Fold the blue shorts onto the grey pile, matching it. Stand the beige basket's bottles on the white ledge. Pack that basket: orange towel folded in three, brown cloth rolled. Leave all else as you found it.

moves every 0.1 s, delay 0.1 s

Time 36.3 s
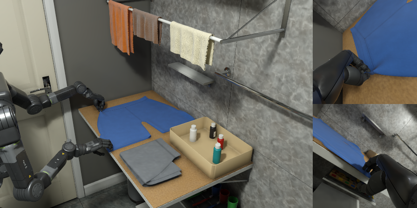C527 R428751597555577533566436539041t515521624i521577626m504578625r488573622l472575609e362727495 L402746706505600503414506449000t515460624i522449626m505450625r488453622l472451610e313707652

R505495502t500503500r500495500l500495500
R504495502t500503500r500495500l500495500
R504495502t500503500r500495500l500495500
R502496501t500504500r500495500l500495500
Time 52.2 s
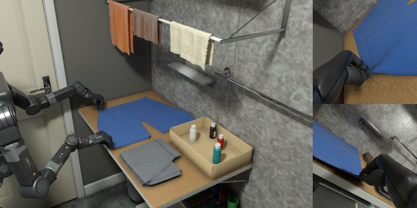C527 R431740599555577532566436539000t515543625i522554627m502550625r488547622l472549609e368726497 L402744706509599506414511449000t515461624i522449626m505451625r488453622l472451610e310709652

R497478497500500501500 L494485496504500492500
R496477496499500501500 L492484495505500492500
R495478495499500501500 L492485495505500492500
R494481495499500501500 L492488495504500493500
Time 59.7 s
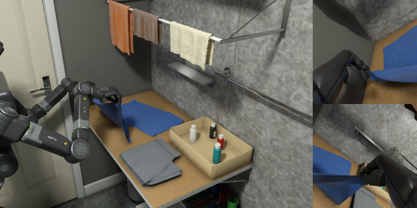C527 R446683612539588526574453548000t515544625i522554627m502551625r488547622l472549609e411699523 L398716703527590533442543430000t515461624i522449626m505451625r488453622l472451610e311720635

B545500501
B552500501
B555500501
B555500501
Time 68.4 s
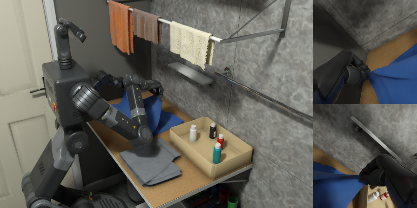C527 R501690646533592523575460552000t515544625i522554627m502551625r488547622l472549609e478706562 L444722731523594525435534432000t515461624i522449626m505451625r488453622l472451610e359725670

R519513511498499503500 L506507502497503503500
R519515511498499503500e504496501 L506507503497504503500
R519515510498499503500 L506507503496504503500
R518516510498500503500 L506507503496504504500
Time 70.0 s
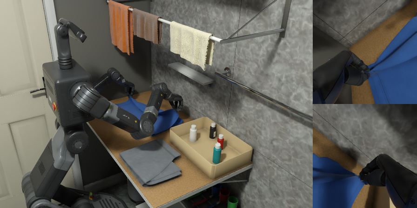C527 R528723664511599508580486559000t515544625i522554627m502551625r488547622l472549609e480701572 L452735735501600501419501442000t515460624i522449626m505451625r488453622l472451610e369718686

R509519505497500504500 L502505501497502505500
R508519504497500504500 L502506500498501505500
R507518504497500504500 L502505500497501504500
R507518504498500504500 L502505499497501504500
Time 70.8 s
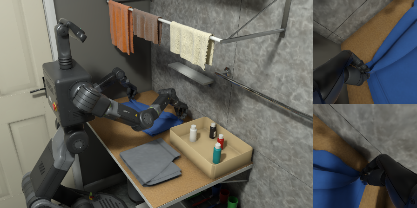C527 R535739668500600500580500560000t515544625i522554627m502551625r488547622l472549609e480695582 L453741736489599492417486445000t515460624i522449626m505451625r488453622l472451610e375715690

hold
hold
R501498499499500500500 L501497500499499503500
R503496499499499501500 L502495502497498505500
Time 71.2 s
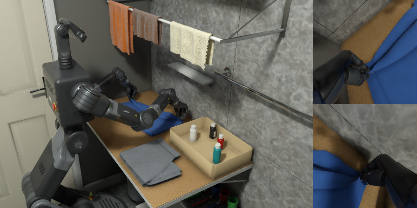C527 R535739668500600501580500560000t515544625i522554627m502551625r488547622l472549609e479696582 L453741736489599492417486445000t515460624i522449626m505451625r488453622l472451610e375715690

R504495499499497501500 L502493504495497507500
R505496499499496502500 L502494505494496509500
R507496499499496502500 L502495506493495511500
R507497500499496502500 L502497506492495512500
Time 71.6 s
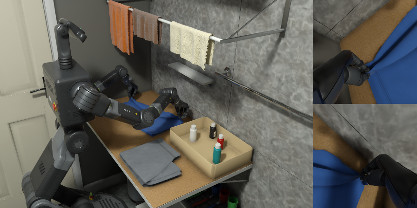C527 R536738668498600499578502562000t515544625i522554627m502551625r488547622l472549609e481693583 L453739738480597485422475443000t515460624i522449626m505451625r488453622l472451610e381711693

R506500499499496501500 L503500506492496511500
R506502499 L503503506492497509500
R505503499500498500500 L502504504494498508500
R504503499500498500500 L501504503496498506500
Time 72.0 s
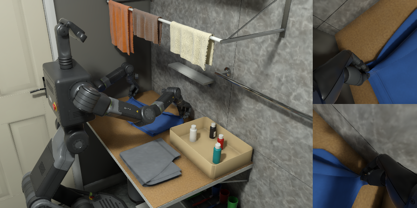C527 R539738668497600497575505566000t515544625i522554627m502551625r488547622l472549609e482690585 L454739740467590472430456443000t515460624i522449626m505451625r488453622l472451610e391705698

L501502501498499503500
L500499500499500501500
R500498499500500500500
R500499498
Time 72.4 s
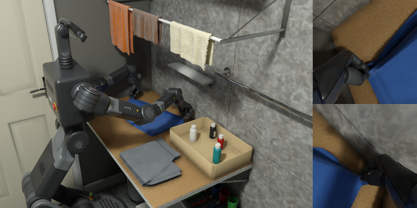C527 R540740668496600497574505568000t515544625i522554627m502551625r488547622l472549609e482689586 L454741741462586467434450444000t515460624i522449626m505451625r488453622l472451610e395702699

hold
hold
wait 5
R499501499t504531484i497480491m502492496r499502500l500502500 L502501500t504471486i497518492m500507496r500498500l500498500
R499502500t502512494i498494497m501504499r499507500l498508501 L505502500t502490495i499502498m499493500r499489501l498488502
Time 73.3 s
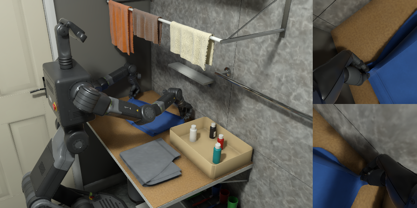C527 R540740668496600497574505568000t515544625i522554627m502551625r488547622l472549609e482689586 L455741741462587467434450444000t515460624i522449626m505451625r488453622l472451610e395701699

R499502500t500485500i499512499m501516501r499522501l499519501 L507501501t500515500i499484501m499480501r498470502l498476501
R500500500500500500500t501478500i499518499m501518500r499525500l501524500 L508499502t500526501i500475500m499476501r500470501l500474500
R500499500t501472500i499518499m502515499r500519500l502519499 L510498502t500530501i498476499m500481500r501482499l502480498
R499498501t500482499i500513499m501511499r501509499 L511497503t500518500i499483498m500486499r502493498l502489498
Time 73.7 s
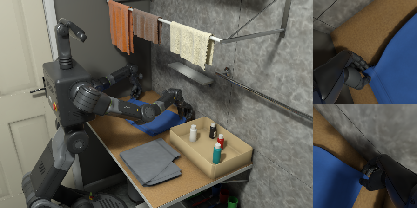C527 R540741669496600496574505567021t515531625i521567626m503566626r486569622l471570610e482689587 L458742742462586467434450444030t515476624i522431627m504431626r486425624l471427611e397700699

R499498500t500493500i500504500r501504499l501504499 L508497502501500499500t500505500i499493499m500492500r501497498l501494499
R500497499t500499500i500501500l500502500 L507496502502500498500i500498500r500497499
R500496498501500499500 L506495501503500497500m500499500
R499496498 L505494501504500496500
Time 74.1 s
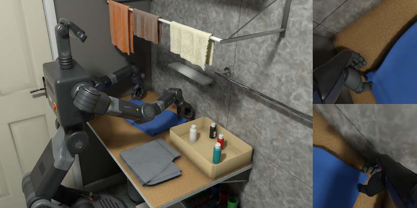C527 R540740669496600497574505568041t515519624i521575626m504574625r487575621l473577609e481688588 L461741744463588469433452443051t515486624i521420625m504420625r488421621l472419609e401697700

R498496497501500499500 L504495500504500496500
R498494498501500499500 L503495500503500496500
R499494498501500499500 L503495500503500496500
R499494499501500499500 L502494500503500496500
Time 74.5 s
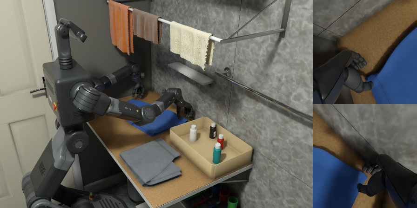C527 R540739669498600498574503568041t515519624i521575625m504575625r487575621l472577609e482690586 L463739745468591473431458441050t515486625i521420625m504421625r487420621l472419609e400699699

R499494498501500499500 L501494500503500497500
R498494498501500499500 L500495499502500497500
R498494497501500499500 L500495499502500497500
R498495498 L500495499502500498500
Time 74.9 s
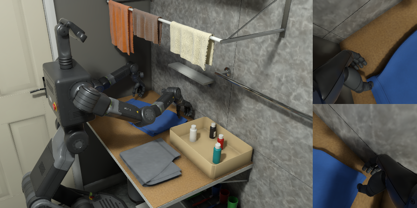C527 R540737669499600499574501568041t515519624i521575625m504575625r487575621l472577609e482691584 L464738745472593476429464440050t515486625i521420625m504421625r487420621l472419609e398700699

R499496498
hold
hold
hold
R496492490501498499500t500497500i500503500m500503500r500503500l500503500e505504487 L500491486503499497500t500503500i500498500m500497500r500497500l500497500
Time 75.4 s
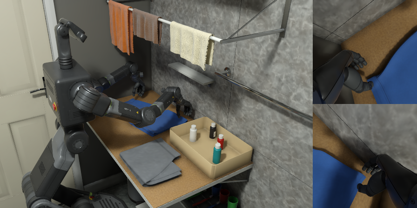C527 R539736668500600500574500568041t515519624i521575625m504575625r487575621l472577609e482691584 L464737745474594478428465439050t515486625i521420625m504421625r487420621l472419609e397701699

R493485482501496499500t500492500i500508500m500508500r500508500l500508500 L501484474505499494500t500506500i500494500m500494500r500494500l500494500
R492482475501496499500t500490500i500510500m500510500r500510500l501508500 L502481467506499493500
R492481475502495499500t500492500 L502480467506499493500
R493481474501495499500l500502500 L503481465507499492500
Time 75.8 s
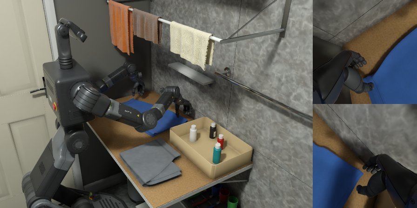C527 R537731663501600501571499571054t515513624i521581626m504581625r487582621l472584609e484694575 L465733738480597483427474437059t515490625i521416625m504416625r487415621l472413609e393706695

R493482474501494500500l500502500 L504483464507499492500
R494483473501494500500 L505485462507499491500
R495484472501494499500 L506486460507499491500
R496485472501494499500 L507489457506498493500
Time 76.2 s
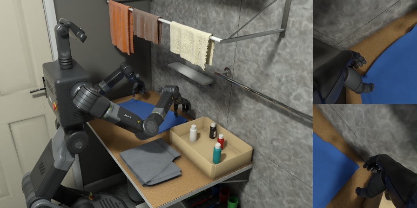C527 R535724652502600503565496576061t515508624i521585625m504585625r487586621l473587609e486697563 L467726723493600494426490433062t515492625i521414625m504415625r487414621l472413609e389713687

R497488471501494500500 L509493456504497495500
R499489470500494500500 L510495455503496497500
R499490470500494501500 L511496454502496499500e509502489
R499490470500494501500 L512496453501496500500e510497499
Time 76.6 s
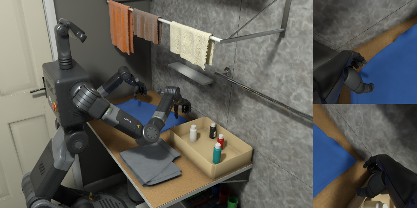C527 R534719640504600504558494581062t515508624i521585625m504585625r487586621l473587609e487698552 L471723706501600501428501430062t515492625i521414625m504415625r487414621l472413609e389718678

R500490470500494500500 L511496455500495500500e513495501
R500491471500494500500 L512497454500495499500e516493502
R501491472500494500500 L512497455500496499500e519491504
R502493473500494500500 L512498458500496500500e521493495
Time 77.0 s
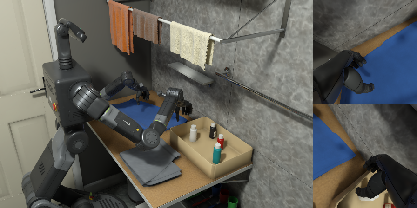C527 R534715628503600505551494586062t515508624i521585625m504585625r487586621l473587609e487697540 L477721686502600502434503425062t515492625i521414625m504415625r487414621l472413609e394717678

R503494474499495500500 L512498459500496500500e522497482
R503494476499495501500 L512498460500496499500e521499476
R503495477500496501500 L511498462501497499500
R503497479500496500500 L511498465501497500500
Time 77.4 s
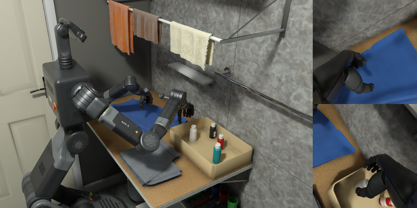C527 R536713617502600505544495590062t515508624i521585625m504585625r487586621l473587609e487694531 L483721669502600503438504421062t515492625i521414625m504415625r487414621l472413609e403715672

R503497481500496500500 L511499467500497500500
R504497482500496500500 L510499468500497499500e519492486
R504497484500496500500 L509499471500497499500e519488496
R502498491 L506499483e513491500
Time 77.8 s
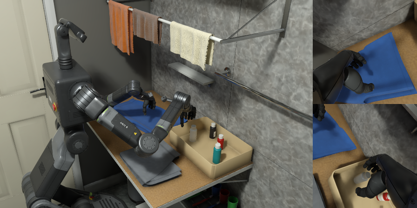C527 R538712608502600505539495592062t515508624i521585625m504585625r487586621l473587609e487693525 L488721654503600504442505419062t515492625i521414625m504415625r487414621l472413609e411713664

R500499497
hold
L498498501
hold
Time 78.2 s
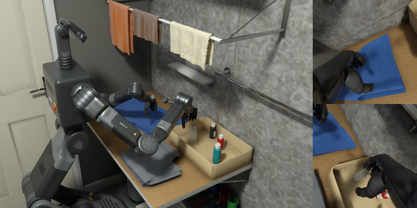C527 R539712606502600505537495593062t515508624i521585625m504585625r487586621l473587609e487692523 L490721650503600504443505418062t515492625i521414625m504415625r487414621l472413609e414711664

hold
hold
R498499502
L498500501
hold
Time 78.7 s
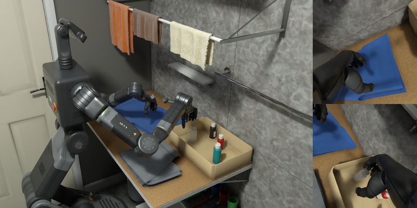C527 R538712606502600505537495593062t515508624i521585625m504585625r487586621l473587609e487692524 L490721650503600504443505418062t515492625i521414625m504415625r487414621l472413609e414711664

hold
hold
B500499502
B499496510
B497492521
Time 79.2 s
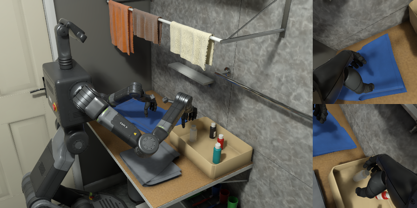C527 R538712608502600505536495593062t515508624i521585625m504585625r487586621l473587609e488692524 L489721651503600504444505417062t515492625i521414625m504415625r487414621l472413609e414711664

B495488532
L499498499 B494485542
B493481551
B492478558
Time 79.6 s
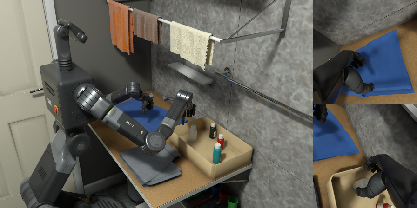C527 R537712617501600505526495596062t515508624i521585625m504585625r487586621l473587609e494692528 L484721654502600505453505412062t515492625i521414625m504415625r487414621l472413609e409711661

B491476565
B491474571
B490472575
B490471578
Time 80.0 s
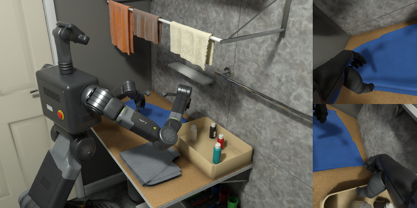C527 R532712635500600505506495600062t515508624i521585625m504585625r487586621l473587609e507692538 L472721661501600505472505404062t515492625i521414625m504415625r487414621l472413609e398711652

B490470579
B490471577
B490472575
B491473571
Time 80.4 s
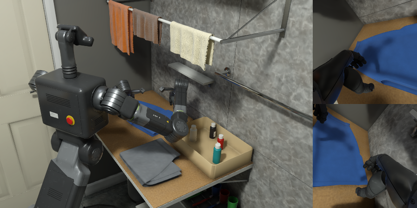C527 R521712656499600505479495598062t515508624i521585625m504585625r487586621l473587609e523692558 L456721665500600505498505400062t515492625i521414625m504415625r487414621l472413609e385711635

B491475566
B492478560
B493481552
B494484542
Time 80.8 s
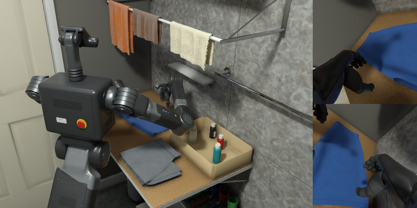C527 R511712667498600505463495593062t515508624i521585625m504585625r487586621l473587609e529692570 L445721665499600505515505401062t515492625i521414625m504415625r487414621l472413609e381711625

B495488533
B497492523
B499496511
hold
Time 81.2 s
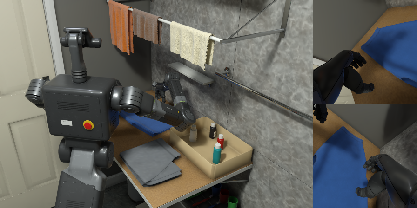C527 R504712672497600505455495589062t515508624i521585625m504585625r487586621l473587609e532692579 L439721665499600505524505403062t515492625i521414625m504415625r487414621l472413609e379711618

hold
hold
hold
R500499500t500501500r500499500 L500499499t500499500r500501500
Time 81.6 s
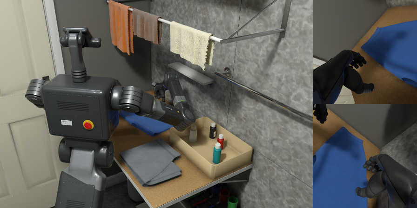C527 R504712673497600505455495589062t515508624i521585625m504585625r487586621l473587609e532692579 L439721665499600505524505403062t515492625i521414625m504415625r487414621l472413609e379711618

R499503504t500503500i500499500r500497500l500497500 L505500500500499500500t500498500i500501500r500503500l501503500
R498507509500499500500t500509500i500496500m500498500 L510502502t500491500i500504500m500502500e507494505
R499510512499498499500t500502500i500499500m500500501 L513503503499498500500t500499500i500501500m500501500e507490510
R499511514t500508500i500496500m500497500 L513504503t500492499i500504500m500503500e506488512
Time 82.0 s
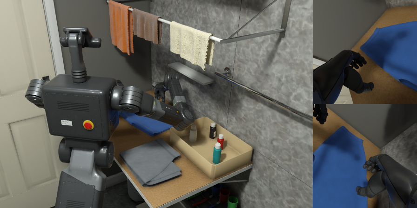C527 R504714675497600504454495589055t515513624i521583625m504584625r487583621l473585609e531693580 L442722666498600505525505403056t515487625i521417625m504416625r488417621l473415609e381710619

R499512515500499499500t500497500i500499500m500498500 L514505503499498499500t500502500i500501500e507488511
R499513515500498499500i500499500 L515506503499498499500t500502500m500501500e508488510
R500514516499498499500i500501500 L516508503499498499500e510488509
R500516517t500498500 L516509503500498499500e510488508
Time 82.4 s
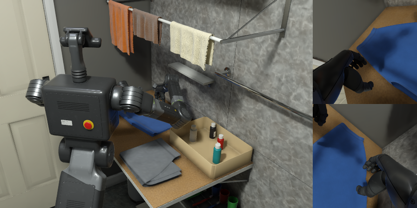C527 R505720682498600503452497588054t515512624i521581625m504582625r487583621l473584609e527693586 L449725667499600503528503404054t515487624i521418625m504418625r488417621l473416609e383705623

R500517518500498499500 L515510503500497499500e511488507
R501518518500498499500 L515511503499497500500e512488506
R501517520500498499500 L514512503499497500500e512488506
R501518521499498499500 L514513503499497499500e512488505
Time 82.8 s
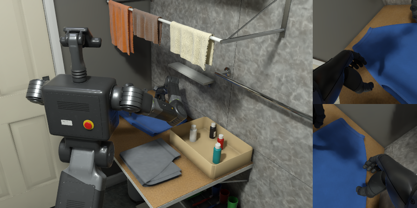C527 R505729691499600501449498586056t515511624i521582625m504582625r487583621l473584609e521693594 L457730669499600502532502405055t515488624i521418625m504418625r488417621l473416609e389699627

R501517521500497499500 L512514502499497499500e511489504
R501516520500497499500 L511514502499497499500e511490503
R501516515 L508515501500497499500e510491502
R500516510500499500500 L505515501500497499500e507492502
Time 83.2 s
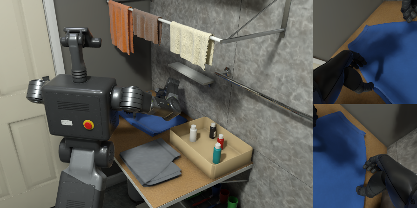C527 R506736699500600500446499584056t515511624i521582625m504582625r487583621l473584609e516690601 L461736670500600500536500407055t515488624i521418625m504418625r488417621l473416609e393696628

R500516504500499499500 L502516500e504493503
R499516501500499499500 L500515500e502495504
R499515499 L499515500500500500500e501495504
R498514499 L499515499e502496503
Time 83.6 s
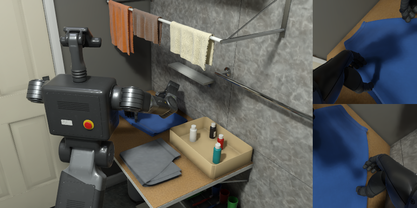C527 R507743700500600500445500584056t515511624i521582625m504582625r487583621l473584609e511689606 L462743671500600500538500407055t515488624i521418625m504418625r488417621l473416609e394693629

R499509499 L499509499e502497502
Rm500502501
Li501500500
Ri500501500
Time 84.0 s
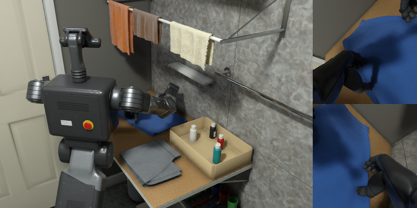C527 R506746700500600501445500584055t515511624i521582625m504581625r487583621l473584609e510689606 L462746671500600501538501407055t515488624i520418625m504417625r488417621l473416609e394691631

Rm500503501 Lt500501500
Rt500506500i500495500m500496500r500495500l500496500 Lt500495500i500505500m500505501r500505500l500504500
Rm500495500
Rr500495500l500496500 Li500505500m500505500r500505500l500504500
Ri500495500m500495500r500495500l500496500 Lt500495500i500505500m500506500r500505500l500504500
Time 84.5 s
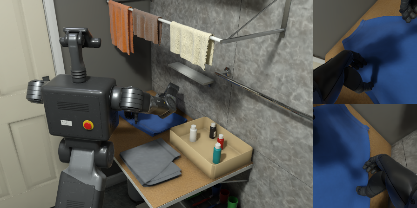C527 R506746701500600501445500584051t515512624i521579625m504577625r487578621l473580609e510689606 L462746671500600501538501407051t515486624i521421625m504420626r488421621l473420609e394691631

Rt500505500i500495500m500495500r500495500l500496500 Li500505500r500505500l500504500
Ri500495500m500495500r500495500l500496500 Li500505500m500505500r500505500l500504500
Rt500505500i500495500m500495500r500495500l500496500 Lt500495500i500505500m500506500r500505500l500504500
Rt500506500i500495500m500495500r500495500l500496500 Li500506500r500505500l500504500
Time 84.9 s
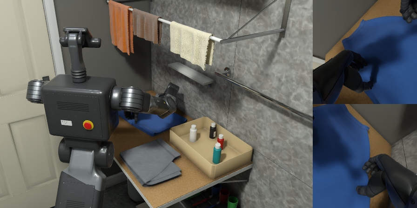C527 R506746701500600501445499584047t515513624i521577626m504573625r487573621l473576609e510689606 L462746671500600501538501407047t515485625i521424626m504423626r488426622l473424609e395691631

Ri500494500m500495500r500496500l500496500 Lt500495500m500506500r500505500l500504500
Rt500506500i500494500m500495500r500495500l500495500 Lt500494500i500506500m500506500r500505500l500505500
Rt500506500i500494500m500494500r500496500l500495500 Li500507500m500506500r500505500l500505500
Rt500507500i500493500m500494500r500496500l500495500 Lt500494499m500502499r500505500l500505500
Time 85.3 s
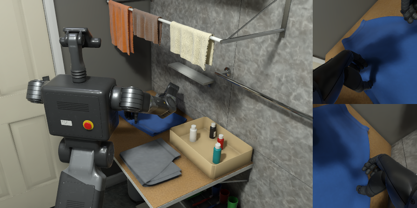C527 R506746701500600501445499584041t515514625i521572626m504568626r487566621l473570609e510689606 L462746671500600501538501407040t515483625i521429626m504427626r488433622l473430609e395691631

Rt500507500i500493500m500494500r500496500l500495500 Lt500493499i500508499r500505500l500505500
Rt500508499i500492499m500493499r500496500l500495500 Li500509499r500505500l500505500
Rt500508499i500492499m500493499r500496500l500495500 Lt500495500i500504499r500505500l500505500
Rt500509499i500492499m500493499r500495500l500494500 Lt501495500r500505500l500505500
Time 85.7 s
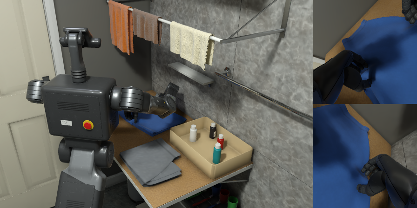C527 R506746701500600501445499584032t515517625i521566626m504563626r487562621l472564609e510689606 L462746671500600501538501408034t514478624i521431626m504428625r488438622l473436609e395691631

Rt500503500m500494500l500494500 Lt501495500r500505500l500505500
Ri500494500m500494500r500495500l500494500 Lt500494500r500506500l500505500
Ri500494500m500494500r500495500l500494500 Lt500494500i500503499r500506500l500505500
Ri500494500m500493499r500495500l500494500 Lt500493499r500506500l500506500
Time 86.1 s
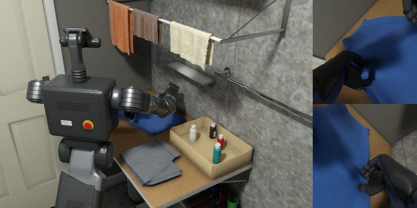C527 R506745701500600501445499584024t515519625i521559626m504557626r487556621l472556610e510689606 L462746671500600501538501407032t515476625i521430626m504427625r487445622l472442609e395691631

Ri500493500m500493499r500495500l500494500 Lt500492499r500506499l500506500
Ri500493500m500493499r500495500l501494500 Lt501486496i500508498m500503499r500489499l500489500
Ri500492499m500493499r500495500 Lt503474492i499514497m500506499
Rt500506500i500493498m500497499r500495500 Lt504467486i499519494m500509497
